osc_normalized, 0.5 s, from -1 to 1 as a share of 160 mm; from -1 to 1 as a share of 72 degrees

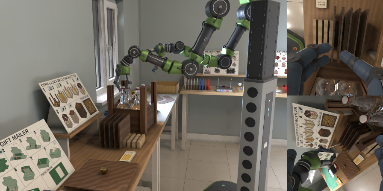R 500 361 1249, 41 65 -64, -26 -59 -76, 126, tips 0 -75 145, 12 74 146, -12 74 146. L 470 621 1107, -10 14 -99, 88 47 -2, 15, tips 0 16 145, 12 -15 146, -12 -16 146. Base. Camera -715 1706 1414, 67 -71 -21, -73 -68 -1

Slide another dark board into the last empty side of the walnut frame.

[-0.003, 0.003, 0.000, 0.000, 0.000, 0.000, -1.00, 0.000, 0.000, 0.000, 0.000, 0.000, 0.000, 0.000, 0.000, 0.000, -0.062, 0.021, -0.646, 0.006, -0.010, 0.013, 0.76, 0.000, 0.000, 0.000, 0.000, 0.000, 0.000, 0.000, 0.000, 0.000, 0.000, 0.000, 0.000]
